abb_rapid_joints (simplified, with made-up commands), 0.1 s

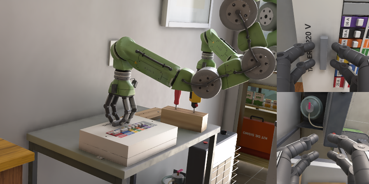R joints 26 -20 79 56 116 153 -100, 439 -372 965, 0 0 -100, -98 -18 0, 14, tips 19 -15 146, 18 15 147, -18 15 147, -18 -16 147. L joints 19 -28 77 62 122 145 103, 429 316 930, -1 0 -100, -100 0 1, 29, tips 18 22 146, 18 -23 147, -18 -22 146, -18 22 147. Torso joints 752. Base. Camera -371 1343 1313, 57 -80 -21, -80 -59 8
T_ROB_R: MoveAbsJ [25.9,-19.8,78.6,55.8,115.8,152.7,-100.2], v10, fine, tool0;
T_ROB_R: g_MoveTo 14.4;
T_ROB_R: Set_thumb [18.9,-14.9,146.1];
T_ROB_R: Set_index [18.4,15.4,146.5];
T_ROB_R: Set_middle [-18.4,15.4,146.9];
T_ROB_R: Set_ring [-18.4,-15.7,146.9];
T_ROB_L: MoveAbsJ [18.9,-28.1,76.9,62.2,122.3,144.9,103.2], v10, fine, tool0;
T_ROB_L: g_MoveTo 29.0;
T_ROB_L: Set_thumb [18.5,22.4,146.3];
T_ROB_L: Set_index [18.4,-22.6,146.8];
T_ROB_L: Set_middle [-18.4,-22.5,146.1];
T_ROB_L: Set_ring [-18.4,22.3,146.6];
Set_torso [751.8];
Set_base [0.0,0.0,0.0];

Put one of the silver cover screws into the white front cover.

T_ROB_R: g_MoveTo 14.1;
T_ROB_R: Set_thumb [18.9,-14.9,145.9];
T_ROB_R: Set_index [18.4,14.8,146.3];
T_ROB_R: Set_middle [-18.4,15.9,146.6];
T_ROB_R: Set_ring [-18.4,-15.5,146.9];
T_ROB_L: MoveAbsJ [18.9,-28.4,78.2,61.7,121.5,146.0,102.4], v60, fine, tool0;
T_ROB_L: g_MoveTo 29.1;
T_ROB_L: Set_thumb [18.5,22.8,146.3];
T_ROB_L: Set_index [18.4,-23.2,146.5];
T_ROB_L: Set_middle [-18.4,-23.1,146.2];
T_ROB_L: Set_ring [-18.4,22.8,146.3];
Set_base [0.0,-0.1,0.0];
